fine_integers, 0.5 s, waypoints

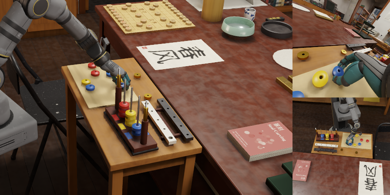R 555 -60 23, 32 6 -94, 19 -98 0, 29, tips 13 20 104, 20 61 105, 6 61 105. Base. Camera -472 -1236 944, 60 60 -53, 74 -67 6
55451,-5958,2258,-30531,-2861,-5169,2859,1278,1968,10403,1982,6090,10494,569,6085,10476,0,0,0

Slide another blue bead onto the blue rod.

54286,-10393,7508,-30716,-1777,-5184,1291,1348,2781,10253,1981,5488,10394,569,5685,10376,6,20,-1
